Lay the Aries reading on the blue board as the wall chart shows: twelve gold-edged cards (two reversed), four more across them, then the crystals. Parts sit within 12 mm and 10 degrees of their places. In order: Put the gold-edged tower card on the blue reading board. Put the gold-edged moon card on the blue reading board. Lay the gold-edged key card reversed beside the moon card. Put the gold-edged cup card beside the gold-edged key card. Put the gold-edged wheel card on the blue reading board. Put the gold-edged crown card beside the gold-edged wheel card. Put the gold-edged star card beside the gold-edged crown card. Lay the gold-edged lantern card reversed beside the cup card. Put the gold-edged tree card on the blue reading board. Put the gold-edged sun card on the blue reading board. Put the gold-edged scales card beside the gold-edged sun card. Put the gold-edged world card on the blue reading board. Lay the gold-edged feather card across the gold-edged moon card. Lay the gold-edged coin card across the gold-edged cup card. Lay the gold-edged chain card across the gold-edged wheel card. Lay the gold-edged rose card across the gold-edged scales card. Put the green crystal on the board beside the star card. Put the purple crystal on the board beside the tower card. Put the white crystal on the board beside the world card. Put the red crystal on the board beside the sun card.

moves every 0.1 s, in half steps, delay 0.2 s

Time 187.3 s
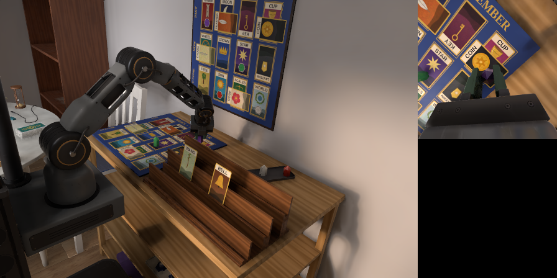C526 R497643556496587549600500508024e447552484

R411502598
R410502600
R410500597
R410502597
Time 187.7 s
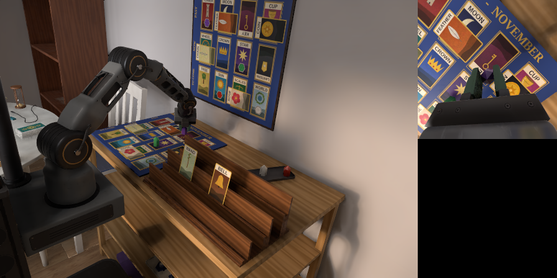C526 R479644577496587549600500509024e439555494

R410502597
R411502596
R419502589
R428508578501498501500
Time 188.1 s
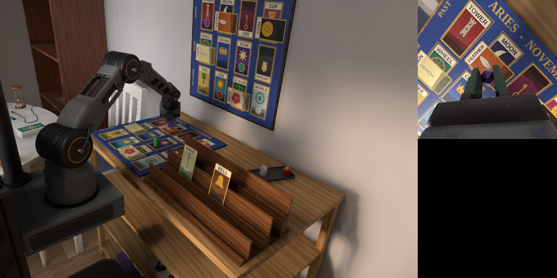C526 R460644597496587549600500509024e431561504

R441518563
R456526547
R473528530
R485524516
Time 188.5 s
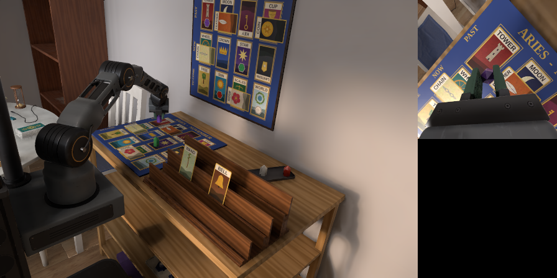C526 R447648611495587549600500510024e425571512

R494512508
hold
hold
hold
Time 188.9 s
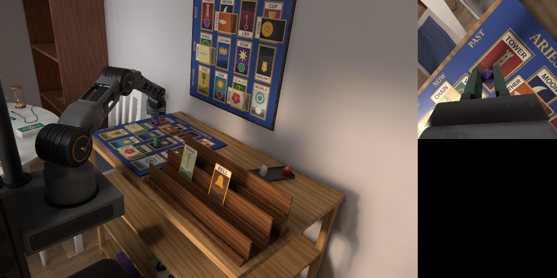C526 R445651613495587550600500510024e424575513

R501500499500500500518
hold
hold
R500500500
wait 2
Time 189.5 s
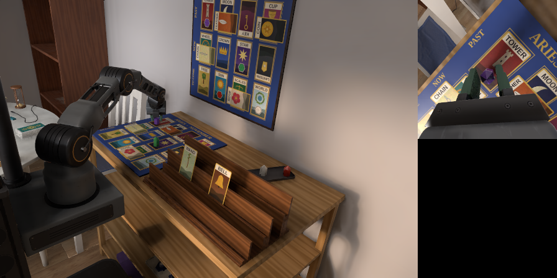C526 R445651613495587550600500510042e425575513

R500500500
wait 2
R500478500
R501454499
R506430495
R513426488500502500500
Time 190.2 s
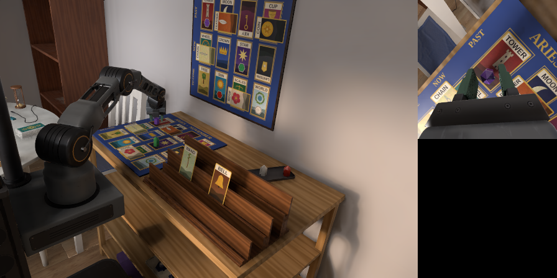C526 R445648613495587550600500510042e424572512

R530438473500504500500
R548458457499506499500
R569480439497508500500
R585494424497512500500
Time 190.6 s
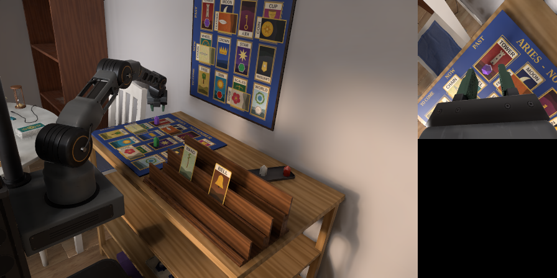C526 R449635609496587550600500508042e426563507

R597504413497516500500
R603506408497518500500
R604506407497520500500
R604506407497522500500
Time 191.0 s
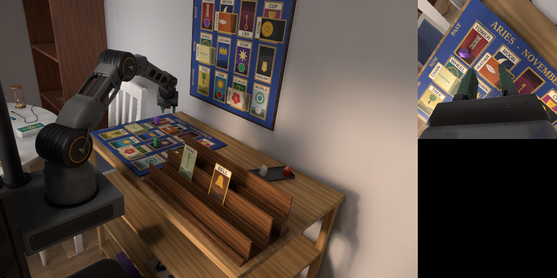C526 R467633594501587549600500498042e432555498

R604508407497522500500
R604508407497522500500
R604506407496524501500
R603504408496524501500
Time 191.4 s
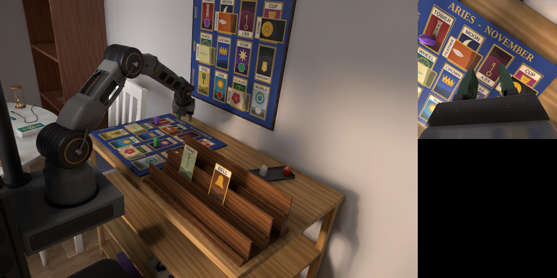C526 R486635576507588547599500485042e438552491

R603506405496526501500
R603508405496526501500
R604508407497524500500
R604506407497524500500
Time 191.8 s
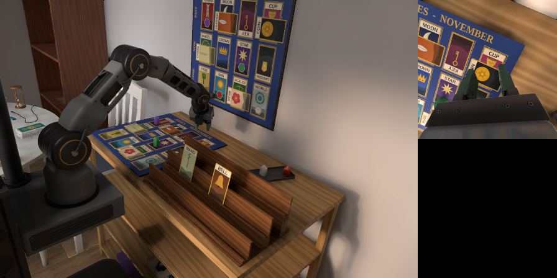C526 R510636554515589542594500466042e448551482

R604504407497524500500
R603506405496522501500
R604506407496520501500
R601506406497520500500
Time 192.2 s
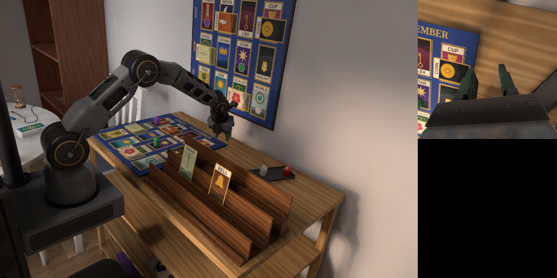C526 R532637535521590538587500450042e457555475

R600506408497518500500
R593508414499516501500
R580512428499512501500
R567516440499510499500
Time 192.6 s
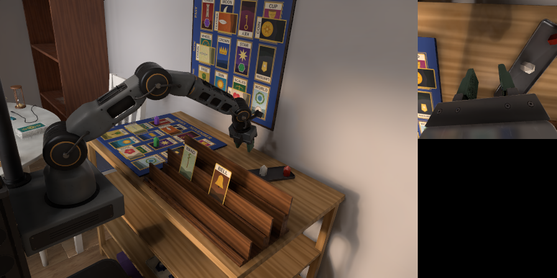C526 R553638515525591533580500439042e468565469

R549518456499506499500
R534520469500504500500
R518514484
hold
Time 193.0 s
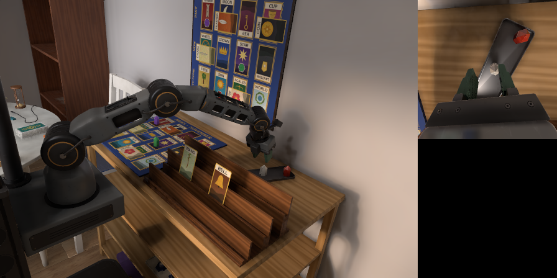C526 R565642504526591531576500435042e474575465

hold
hold
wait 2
R499510501
R499522501
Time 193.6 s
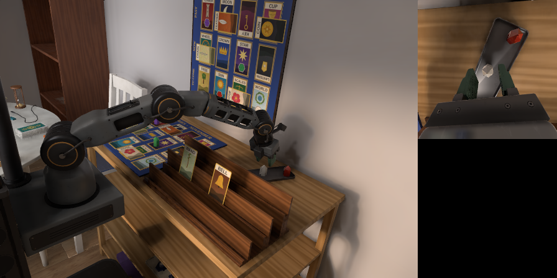C526 R567643503527591531575500434042e474576465

R499532501
R499534501
R499530501
R500526500
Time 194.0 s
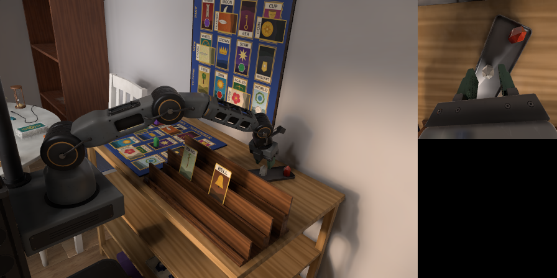C526 R567648503527591531575500434042e475578465

hold
R500504500500502500500
hold
hold
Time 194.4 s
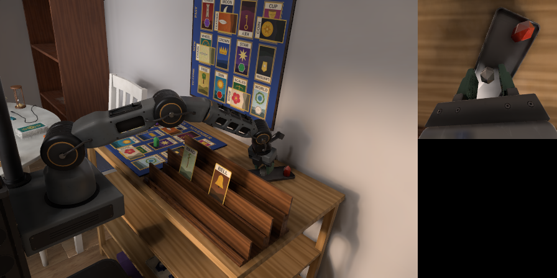C526 R566652503527591531575500434042e476579465

R501500499500500500460
R501500499500500500460
R500500500500500500460
hold
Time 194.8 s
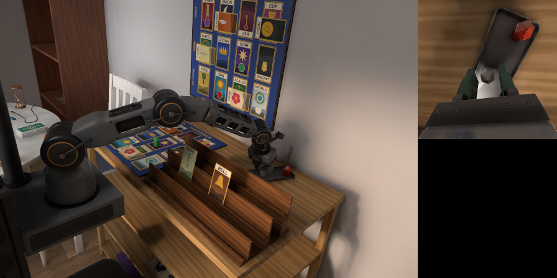C526 R566652503527591530575500434042e476579465

R500500500500500500466
hold
hold
hold
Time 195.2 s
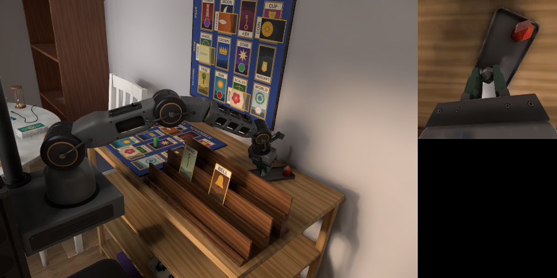C526 R567652503527591530575500434023e476579465

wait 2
R492480500500498500500
R480458502500494500500
R457436503500488500500
R433434506500480500500
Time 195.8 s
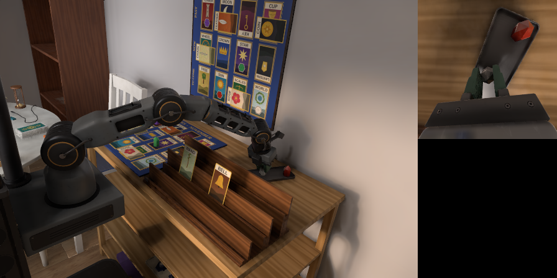C526 R565648503527591531576500435023e474575465

R406432506500468500500
R386432508500456500500
R375434510499448501500
R372436510499442501500
